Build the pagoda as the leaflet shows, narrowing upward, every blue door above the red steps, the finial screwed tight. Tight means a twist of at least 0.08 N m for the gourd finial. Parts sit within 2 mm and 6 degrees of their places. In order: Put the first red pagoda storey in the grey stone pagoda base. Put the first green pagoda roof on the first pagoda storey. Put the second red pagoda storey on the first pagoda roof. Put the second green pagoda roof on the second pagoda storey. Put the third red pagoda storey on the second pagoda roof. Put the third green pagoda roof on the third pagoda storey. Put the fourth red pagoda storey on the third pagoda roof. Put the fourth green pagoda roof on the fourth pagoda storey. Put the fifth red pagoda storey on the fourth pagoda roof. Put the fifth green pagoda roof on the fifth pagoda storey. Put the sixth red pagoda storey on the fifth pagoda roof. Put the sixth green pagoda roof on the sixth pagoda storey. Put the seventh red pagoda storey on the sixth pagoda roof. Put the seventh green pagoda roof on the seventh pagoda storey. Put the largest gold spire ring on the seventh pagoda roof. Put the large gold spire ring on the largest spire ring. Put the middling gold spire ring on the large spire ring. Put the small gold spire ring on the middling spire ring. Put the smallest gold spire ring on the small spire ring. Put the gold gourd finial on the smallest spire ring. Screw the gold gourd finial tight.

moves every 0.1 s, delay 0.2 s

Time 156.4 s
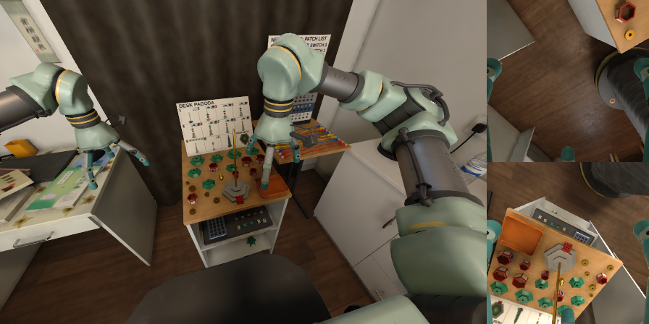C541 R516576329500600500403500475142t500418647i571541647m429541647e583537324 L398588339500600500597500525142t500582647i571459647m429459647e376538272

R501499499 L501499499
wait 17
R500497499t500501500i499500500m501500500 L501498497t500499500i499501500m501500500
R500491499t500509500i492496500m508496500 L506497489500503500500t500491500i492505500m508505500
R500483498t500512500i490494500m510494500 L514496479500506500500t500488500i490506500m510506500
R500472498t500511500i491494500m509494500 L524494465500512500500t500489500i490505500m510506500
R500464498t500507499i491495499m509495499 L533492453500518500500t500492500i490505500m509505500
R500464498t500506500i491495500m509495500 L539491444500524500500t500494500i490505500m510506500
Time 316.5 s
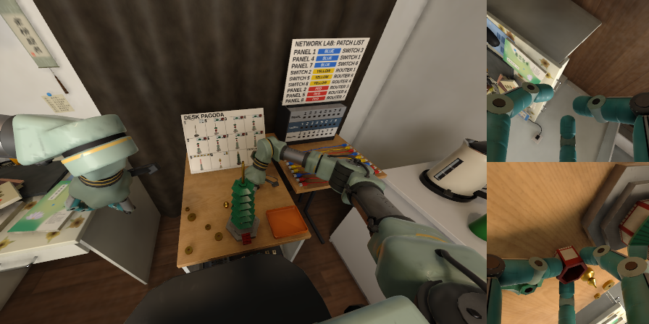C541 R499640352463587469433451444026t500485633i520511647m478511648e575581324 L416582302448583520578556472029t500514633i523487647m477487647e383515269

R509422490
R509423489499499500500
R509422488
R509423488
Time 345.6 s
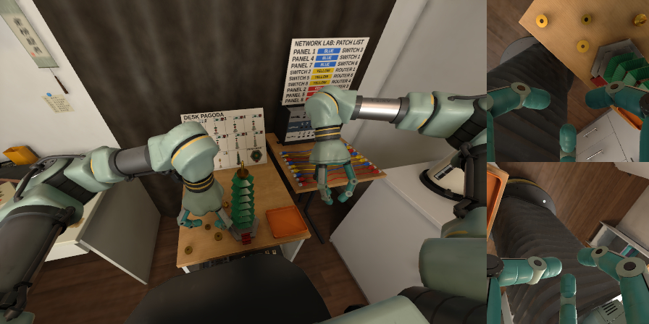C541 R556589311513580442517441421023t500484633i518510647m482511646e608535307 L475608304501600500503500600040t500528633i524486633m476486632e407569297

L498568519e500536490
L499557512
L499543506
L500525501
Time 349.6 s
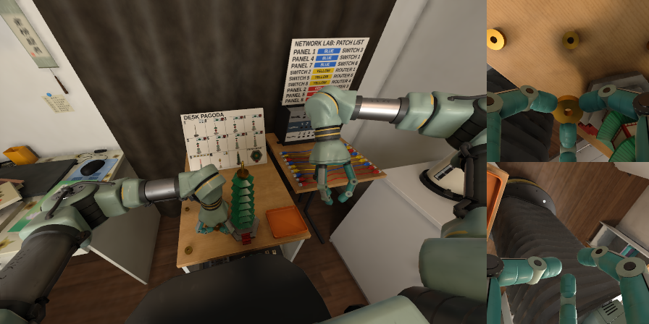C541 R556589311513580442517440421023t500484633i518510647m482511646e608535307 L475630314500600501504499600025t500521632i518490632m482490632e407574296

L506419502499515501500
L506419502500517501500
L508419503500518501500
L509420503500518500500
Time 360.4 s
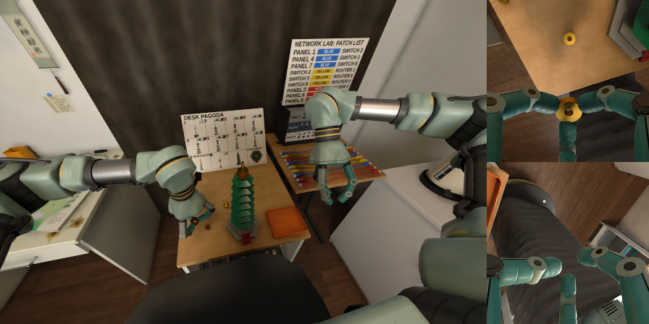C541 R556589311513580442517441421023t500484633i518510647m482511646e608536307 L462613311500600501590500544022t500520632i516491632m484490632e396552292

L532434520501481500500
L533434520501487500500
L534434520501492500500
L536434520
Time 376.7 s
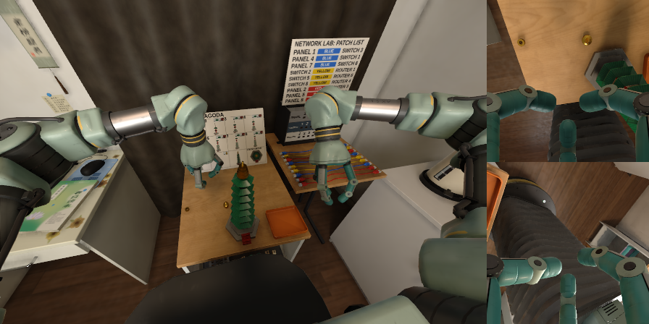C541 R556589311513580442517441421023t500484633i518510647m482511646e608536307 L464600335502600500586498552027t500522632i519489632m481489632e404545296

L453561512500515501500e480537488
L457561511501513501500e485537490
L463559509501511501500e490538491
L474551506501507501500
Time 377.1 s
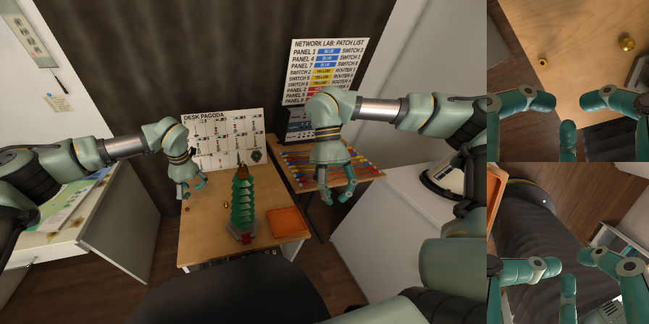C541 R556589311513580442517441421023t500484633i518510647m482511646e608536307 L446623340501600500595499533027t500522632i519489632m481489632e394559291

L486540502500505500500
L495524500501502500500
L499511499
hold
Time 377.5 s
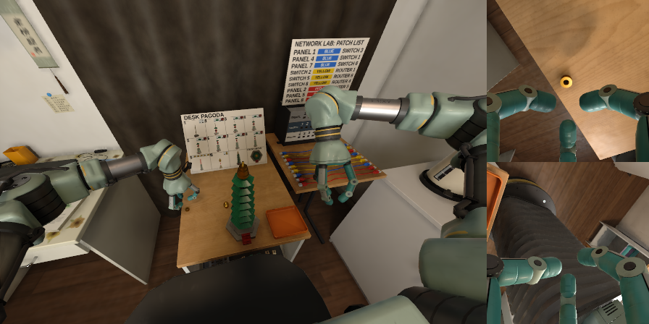C541 R556589311513580442517441421023t500484633i518510647m482511646e608536307 L438641342501600500597499524027t500522632i519489632m481489632e393568289

hold
hold
L499503499
L499508499
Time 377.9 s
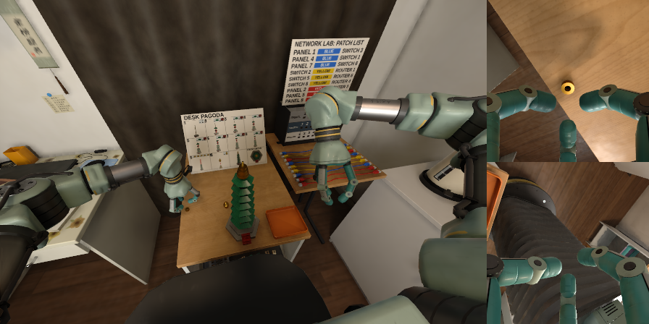C541 R556589311513580442517441421023t500484633i518510647m482511646e608536307 L437642342500600500597499524027t500522632i519489632m481489632e393569289

L499516499499500501500
L500521498
L500522498
L500521499
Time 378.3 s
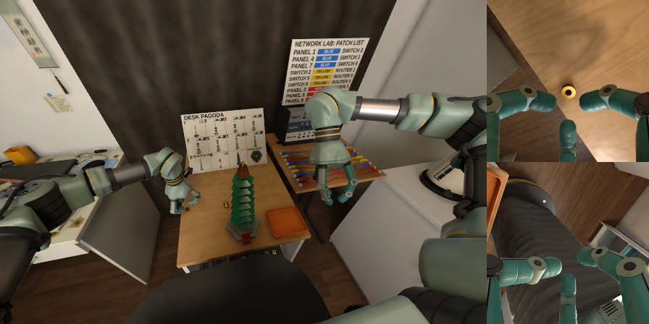C541 R556589311513580442517441421023t500484633i518510647m482511646e608536307 L437647342500600500597500524027t500522632i519489632m481489632e394571289

L500517499
L500512499
L499507498
hold
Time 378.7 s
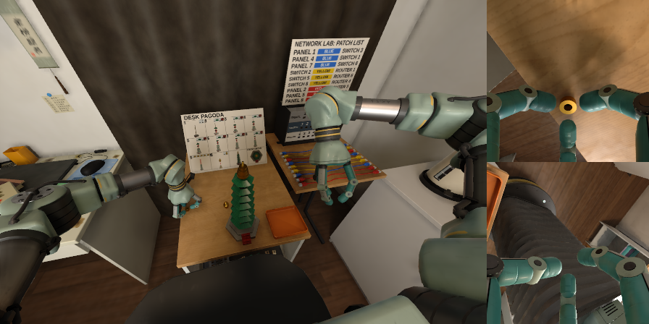C541 R556589311513580442517441421023t500484633i518510647m482511646e608536307 L437653342500600499597501524027t500522632i519489632m481489632e395575289

hold
L499499499
Li501500500
Lt500496500i497502500m503502500
Lt500495500i496502500m504502500
Li496502500m504502500
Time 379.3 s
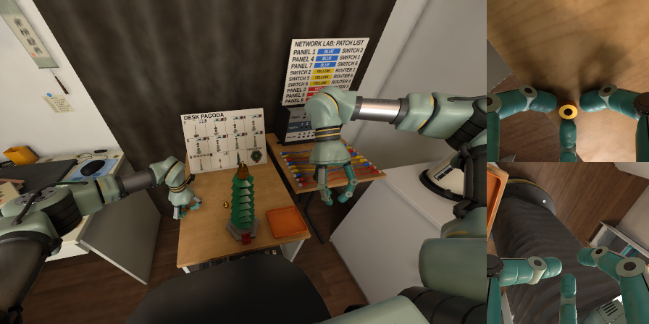C541 R556589311513580442517441421023t500484633i518510647m482511646e608536307 L437655342500600500597500524027t500521632i519489632m481489632e396576289

Lt500496500i496502500m504502500
Li496503500m504502500
Lt500497500i496503500m504502500
Lt500500499i499501499m501501499
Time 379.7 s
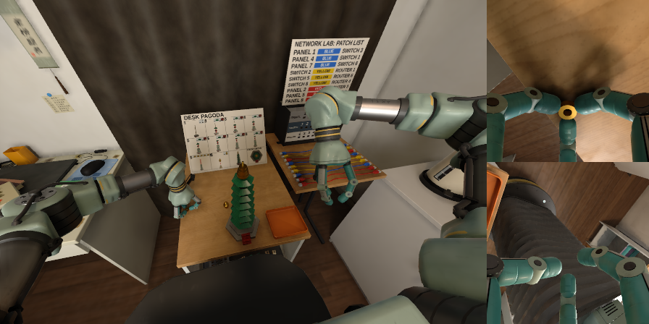C541 R556589311513580442517440421023t500484633i518510647m482511646e608536307 L437655342500600500597501524016t500515632i514492633m486492633e396576289

Lt500498498i497502497m504502497
Li496502497
L500496499t500497498i495502497m504503497
L500491499t500497499m504503498
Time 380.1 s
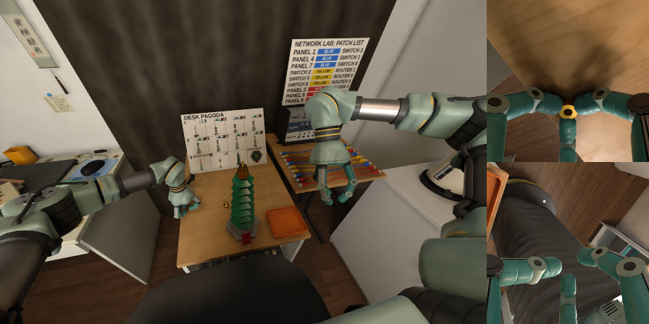C541 R556589311513580442517440421023t500484633i518510647m482511646e608536307 L437655342500600499597501524014t500515632i513493632m487492632e396576289

L500481498i496502498
L502470498
L509455496
L518442494
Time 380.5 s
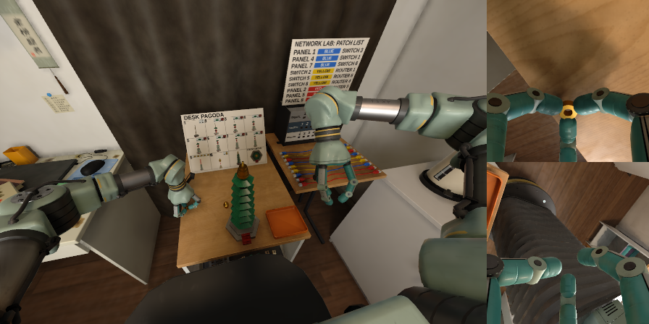C541 R556589311513580442517440421023t500484633i518510647m482511646e608536307 L437651342500600500597501524014t500515632i513493632m487493632e395575289

L527433491500498500500
L533430489500495500500
L537430488500492500500
L539431487500489500500
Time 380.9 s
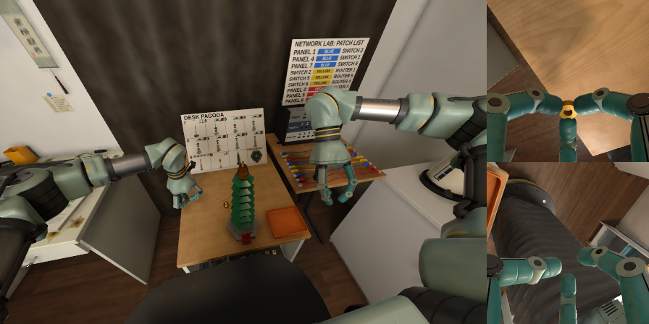C541 R556589311513580442517440421023t500484633i518510647m482511646e608536307 L445630340500600500597500526014t500515632i513493632m487493632e395560291

L540432487500487500500e521465510
L541433487501486500500
L541434487501485500500
L542434486501484500500
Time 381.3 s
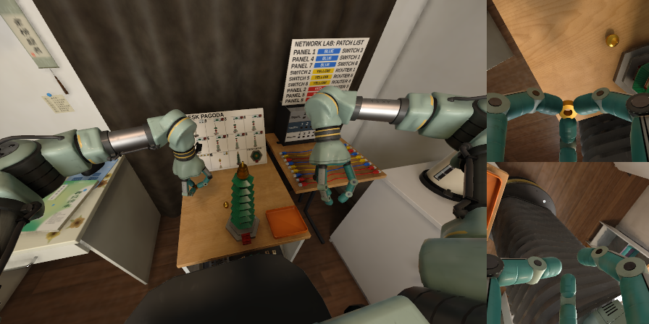C541 R556589311513580442517440421023t500484633i518510647m482511646e608536307 L459606336499600501592500539014t500515632i513493632m487493632e402547295

L542434485500484500500
L543435485500484500500
L545436485500486500500
L547439485501487500500
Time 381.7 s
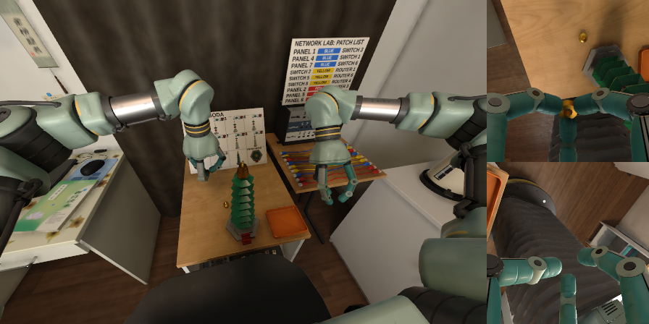C541 R556589311513580442517440421023t500484633i518510647m482511646e608536307 L473584332499600501583500555014t500515632i513493632m487493632e413533297

L549449484501489500500e547470502
L549464484501490500500
L540486487
L527503491500496500500
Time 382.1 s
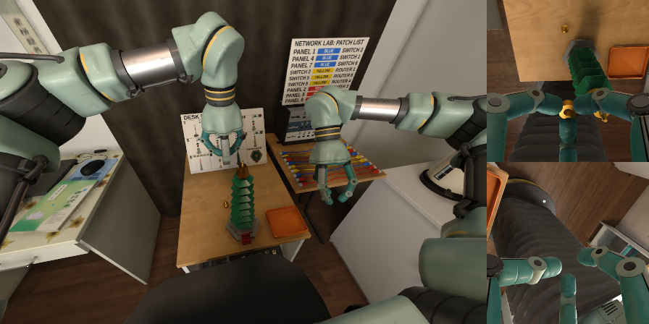C541 R556589311513580442517440421023t500484633i518510647m482511646e608536308 L490567327498600502574500567014t500515632i513493632m487493632e428522297

L513510495
hold
hold
hold
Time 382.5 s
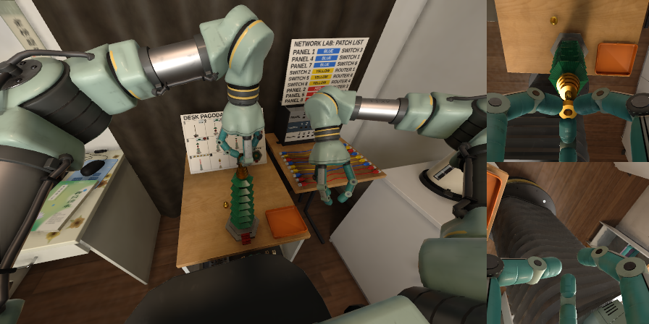C541 R556589311513580442517440422023t500484633i518510647m482511646e607536308 L497568325498600502572500569014t500515632i513493632m487493632e434523299

hold
L499501498501500498500
L498503498501500496500
L498506498501500495500
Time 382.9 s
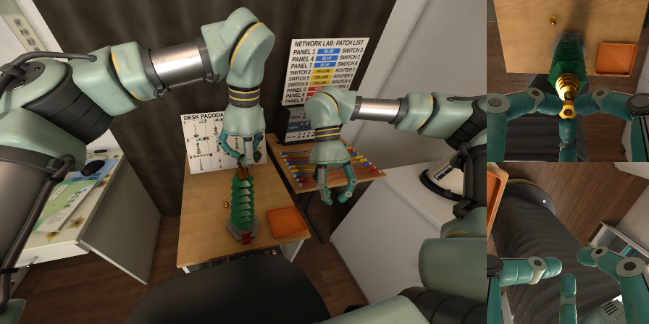C541 R556589311513580442517441421023t500484633i518510647m482511646e608536308 L497568325498600502572500569014t500515632i513493632m487493632e434523299

L498509498
L499511498500500498500
L499512498
L499510498
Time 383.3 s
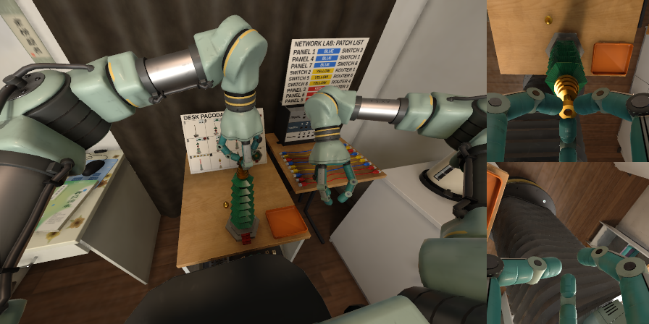C541 R556589311513580442517440421023t500484633i518510647m482511646e608536308 L497571325503600503572496569014t500515632i513493632m487493632e431527300

L499508498
L499505498
hold
hold
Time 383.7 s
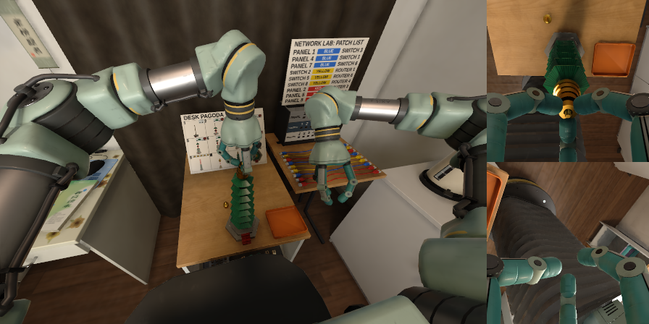C541 R556589311513580442517440421023t500484633i518510647m482511646e608536307 L497575325503600502572496569014t500515632i513493632m487493632e430529300

hold
Lt500498499i498501499m502502499
Lt500500499i499500500m501500500
Lt500502500i501499500m499499500
Lt500503500i503498500m497498500
Lt500504500i504498500m496498500
Lt500507500i507496500m493496500
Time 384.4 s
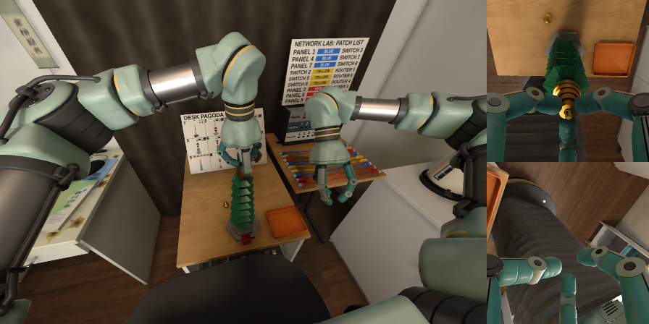C541 R556589311513580442517441421023t500484633i518510647m482511646e608536308 L497575325503600503572496569016t500517632i514492632m486492632e430530301

Lt500507500i506496500m493496500
hold
hold
hold
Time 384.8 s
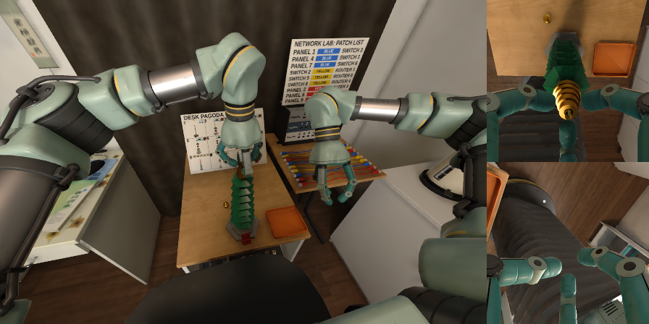C541 R556589311513580442517440421023t500484633i518510647m482511646e608536308 L497575325503600503572496569033t500525632i521488632m479488632e430530301

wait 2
L499488499
L498476500
L494459505500497500500
L487451512500492500500
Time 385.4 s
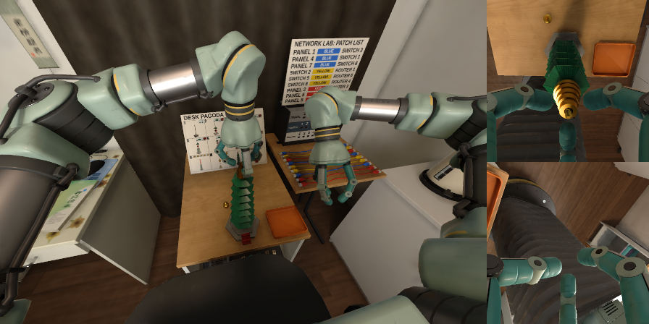C541 R556589311513580442517440421023t500484633i518510647m482511646e608536307 L497574325503600502572496569035t500526632i521488632m478487632e430529300

L476457525500484500500
L466471536500476500500
L462495541499469501500
L463516539499465501500e495517506
